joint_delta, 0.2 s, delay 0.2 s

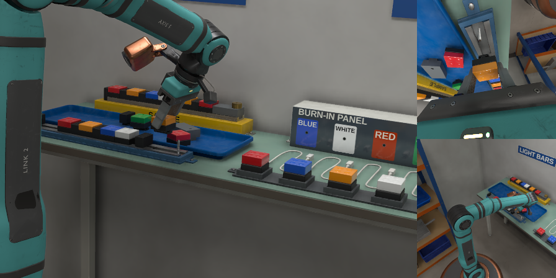R joints 11 -2 112 29 74 -105, 619 3 88, 5 47 -88, -100 9 0, 45. Camera -712 -676 453, 89 37 -26, 40 -92 5

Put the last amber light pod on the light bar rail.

R506504500493511478490
